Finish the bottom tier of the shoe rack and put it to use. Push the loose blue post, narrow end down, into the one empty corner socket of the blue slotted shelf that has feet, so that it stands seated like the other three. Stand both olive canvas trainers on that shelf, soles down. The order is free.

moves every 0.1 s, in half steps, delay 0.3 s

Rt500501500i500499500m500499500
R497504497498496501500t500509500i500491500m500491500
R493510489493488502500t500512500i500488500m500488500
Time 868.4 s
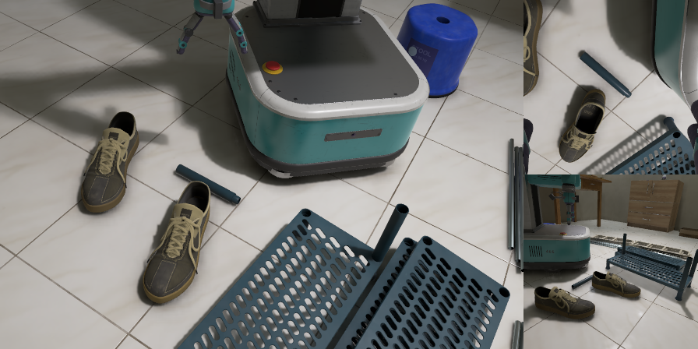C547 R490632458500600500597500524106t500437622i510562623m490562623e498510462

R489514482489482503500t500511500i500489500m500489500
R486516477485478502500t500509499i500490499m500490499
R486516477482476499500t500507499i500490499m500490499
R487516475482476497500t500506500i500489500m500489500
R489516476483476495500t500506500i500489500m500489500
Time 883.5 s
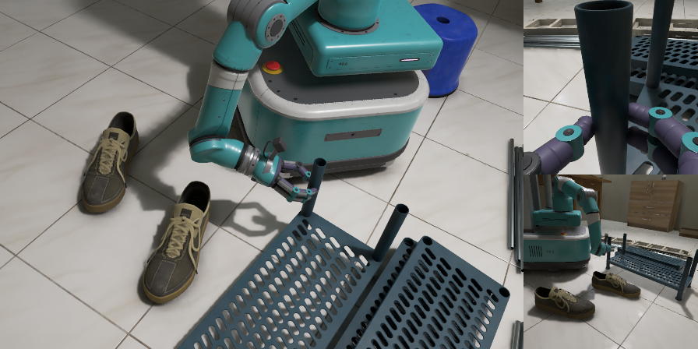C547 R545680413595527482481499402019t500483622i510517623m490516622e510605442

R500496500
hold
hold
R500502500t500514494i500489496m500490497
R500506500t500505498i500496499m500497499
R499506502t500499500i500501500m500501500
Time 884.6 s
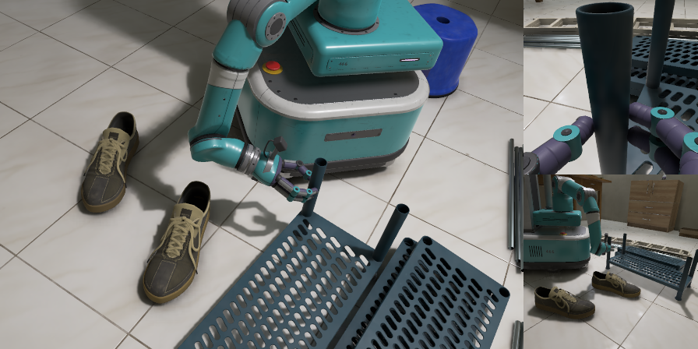C547 R545680413595527482481499402023t500481622i510519623m490518622e510604442

R428478511508506509500t500474500i500525500m500526501
R412482515516512515500t500474500i500526500m500527500
R398492519524520524500
R391502521530528532500t500489499
R390508525532532533500t500495500
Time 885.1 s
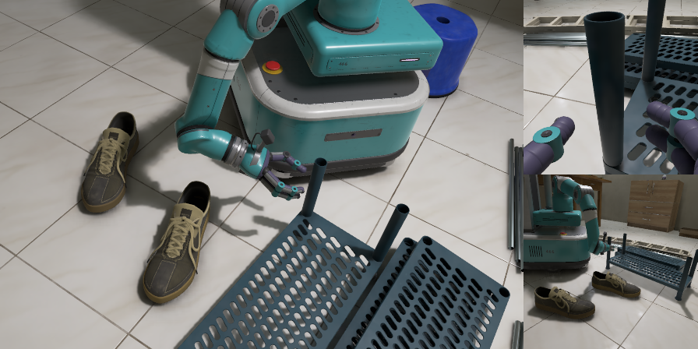C547 R533676415593532480478502402067t500459623i510540624m490540624e504600448

R391510527532536533500t500498500
R393510530530538532500i500501500
R393510534530538532500t500501500
R395510537528540532500
R394508539525542533500
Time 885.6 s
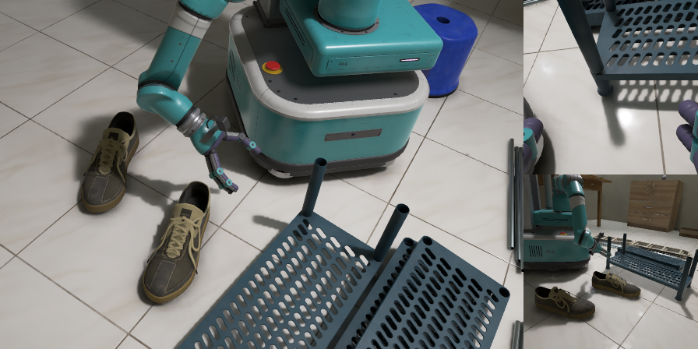C547 R503678421572562469449517416096t500444622i510554623m490554623e495588459

R395508541524544532500
R395506541522546532500
R397506542520548531500
R399504544518550531500
R400506545515552532500
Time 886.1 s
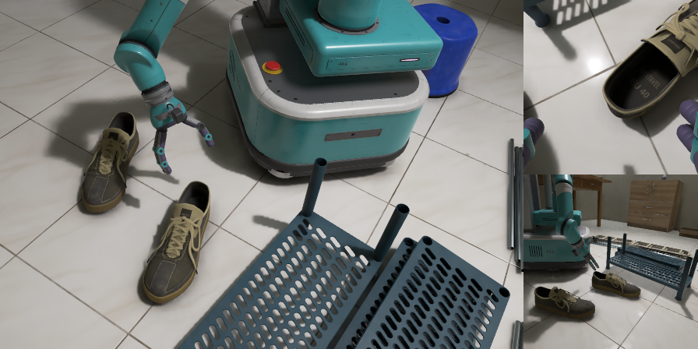C547 R472681433534587465414514451095t500445622i510554623m490554623e492581468

R400506545513554533500
R407512543511552533500
R417520537508546530500
R442532524504532522500
R467542511502518513500
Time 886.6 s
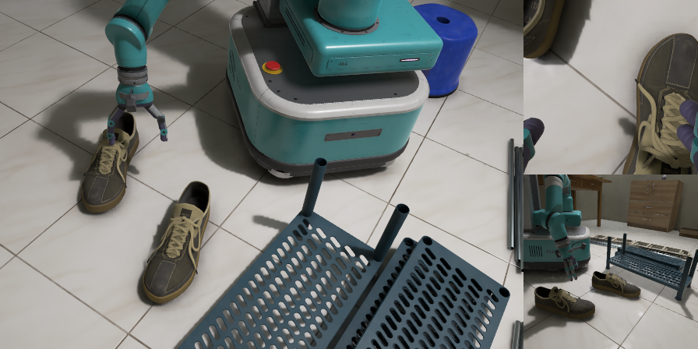C547 R446682444496595470400494493095t500445622i510554623m490554623e490579474

R487530502502508507500
R496512499
hold
hold
R497532497500502500500t500504500i500496500m500495500
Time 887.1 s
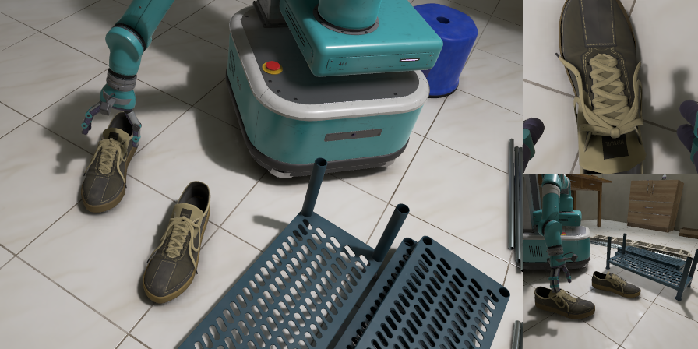C547 R435690449477594476403480513095t500445622i510554623m490554623e489586474

R492562498500504500500t500505500i500495500m500494500
R493574496
R494568494499500502500t500503500i500495500m500494500
R495554494t500502500i500495500m500494500
R499536498t500502500i500495500m500494500
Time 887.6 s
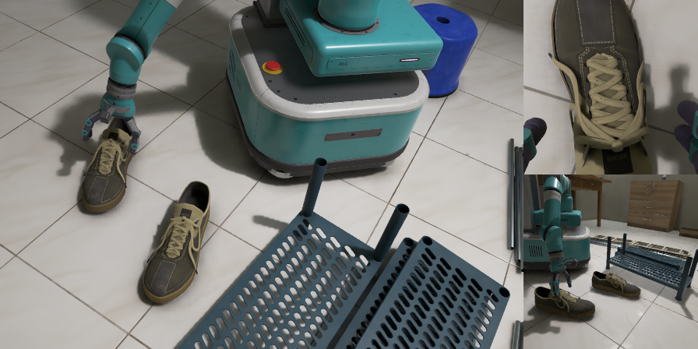C547 R434700449477594476403480515087t500449622i510550623m490549623e490598474

R498518499t500502500i500495500m500494500
R498506499t500503500i500495500m500494500
Rt500503500i500495500m500494500
Rt500504500i500495500m500494500
Rt500504500i500495500m500494500
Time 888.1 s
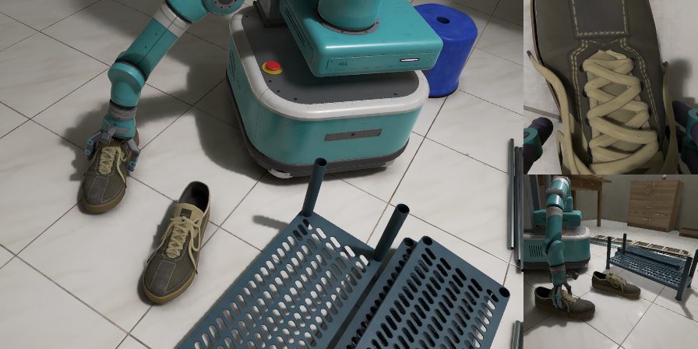C547 R433709448476594476403480515076t500452622i510544623m490541623e492609475

Rt500504500i500501500m500495500
Rt500504500i500501500m500500501
Rt500504500m500501500
Rt500501500i500499500m500499500
R500500500t500511500i500491500m500490499
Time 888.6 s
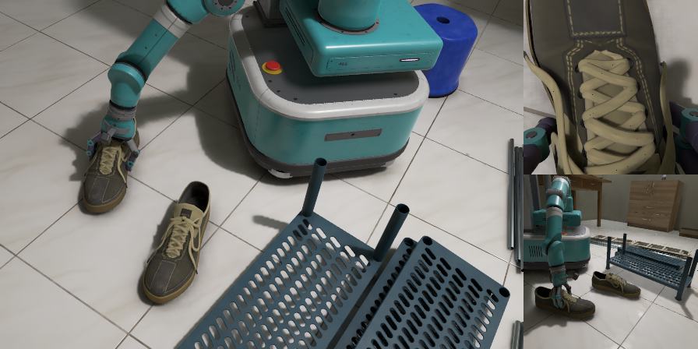C547 R433708448476594476403479515067t500458622i510541623m490537623e492609475

Rt500522498i500482499m500482498
Rt500530494i500477497m500476496
Rt500528494
Rt500529493i500477496m500476495
Rt500529493m500476495
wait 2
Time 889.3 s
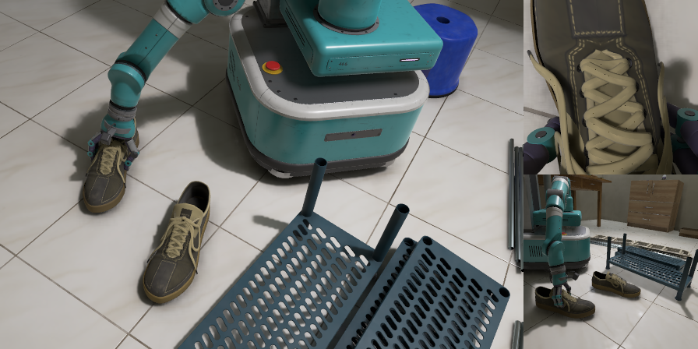C547 R433709448476594476403479515055t500463622i510535623m490532623e492609474

R500498500
R498486499
R498472499
R498460499t500529491i500478495m500476493
R498450499
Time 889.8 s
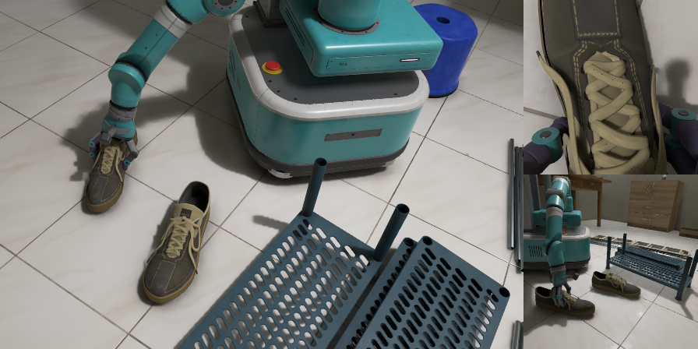C547 R433707448476594476403479515048t500468622i510531623m490528623e492608474

R500448500
R504452501
R504470501
hold
hold
